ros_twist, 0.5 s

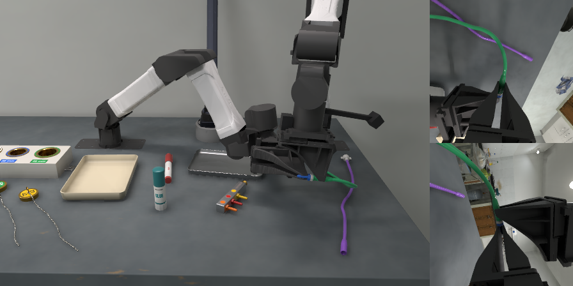R 421 194 103, 100 4 8, -9 7 99, 6. L 430 228 110, 14 -8 -99, 99 -4 14, 11. Camera 1087 35 477, -91 -2 -42, -2 100 0

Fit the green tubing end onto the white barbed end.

right_twist: {linear: {x: -0.005, y: -0.005, z: -0.007}, angular: {x: -0.08, y: 0.00, z: -0.01}}
right_gripper: {position: 0.003}
left_twist: {linear: {x: -0.004, y: -0.005, z: -0.008}, angular: {x: 0.00, y: 0.02, z: -0.02}}
left_gripper: {position: 0.008}
